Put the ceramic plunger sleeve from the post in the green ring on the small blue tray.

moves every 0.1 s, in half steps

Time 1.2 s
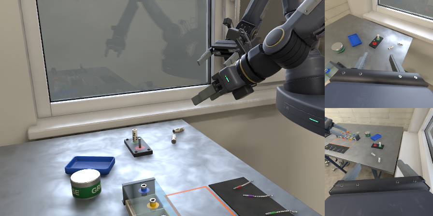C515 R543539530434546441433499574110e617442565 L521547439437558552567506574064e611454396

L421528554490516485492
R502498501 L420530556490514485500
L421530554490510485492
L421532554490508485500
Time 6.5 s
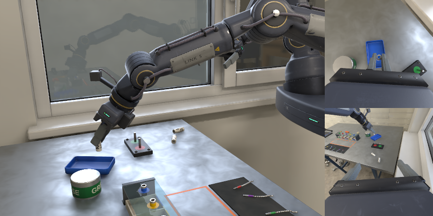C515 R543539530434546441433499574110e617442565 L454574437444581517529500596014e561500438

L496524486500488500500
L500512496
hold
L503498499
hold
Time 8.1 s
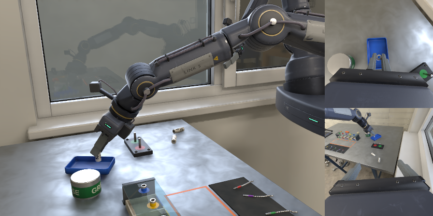C515 R543539530434546441433499574110e617442565 L454580437444581515526500597014e560505439

L501524498
L501518498
L503512499
L504506500
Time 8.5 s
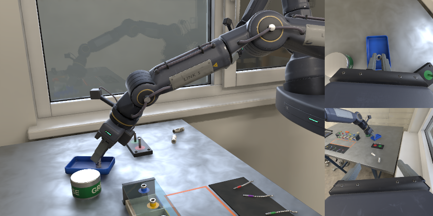C515 R543539530434546441433499574110e617442565 L454584437444581515526500597014e560508438

hold
hold
hold
L503500499500500500526
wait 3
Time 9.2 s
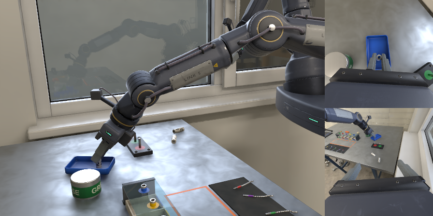C515 R543539530434546441433499574110e617442565 L454584437444581515526500597022e560508438

hold
hold
hold
hold
L505492498500500500540
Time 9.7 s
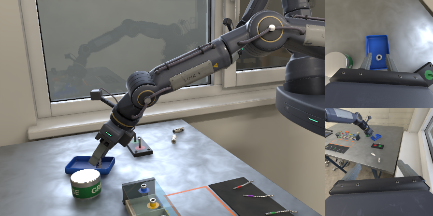C515 R543539530434546441433499574110e617442565 L454585437444581515526500597040e560508438

L514482496500500500540
L525462493500500500540
L541438489499500502540
L551420487500500500540
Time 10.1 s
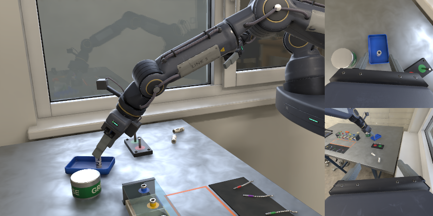C515 R543539530434546440433499574110e617442565 L460576435443581515526501597066e562497439

L556412486500500500540e537400507
L546426487500500500536e535422503
L533446491
L517470494
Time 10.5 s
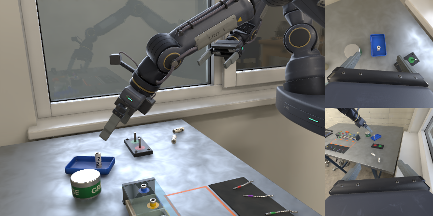C515 R543539530434546441433499574110e617442565 L468562433443581515526500597110e569480439

L509488496
hold
hold
hold
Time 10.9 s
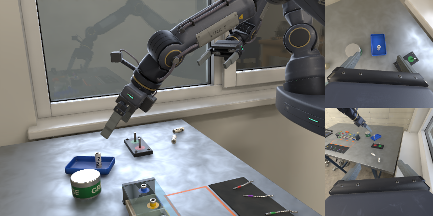C515 R543539530434546441433499574110e617442565 L468562433443581515526500597110e570478439

hold
hold
hold
hold
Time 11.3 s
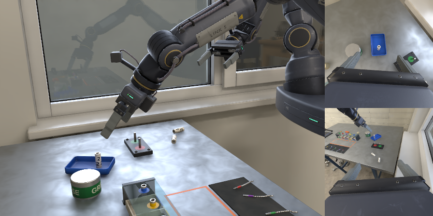C515 R543539530434546441433499574110e617442565 L468562433443581515526500597110e570478439

done
